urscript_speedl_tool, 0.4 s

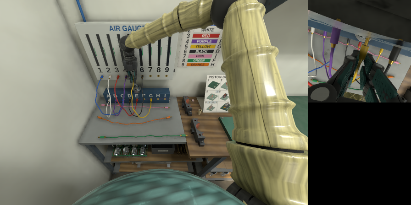R -148 430 680, 0 100 6, 100 0 1, 14. Base. Camera 1565, 0 70 72, 100 0 0

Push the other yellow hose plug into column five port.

speedl(in_tool([0.013, 0.002, -0.002, 0.00, 0.00, 0.00]), a=5)
rq_move(255)
set_base([0.000, 0.000, 0.000])
